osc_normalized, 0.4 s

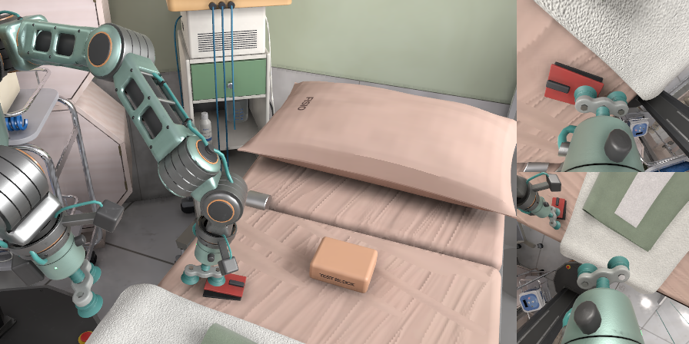R 606 -191 949, 17 25 -95, 63 -77 -9, 40. L 625 49 755, -23 -9 -97, -87 -43 25, 0. Camera 982 -534 1432, -33 77 -55, 92 39 0

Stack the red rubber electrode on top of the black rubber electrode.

[0.000, 0.000, 0.000, 0.000, 0.000, 0.000, -1.00, 0.010, -0.002, -0.018, 0.000, 0.000, 0.000, 1.00]
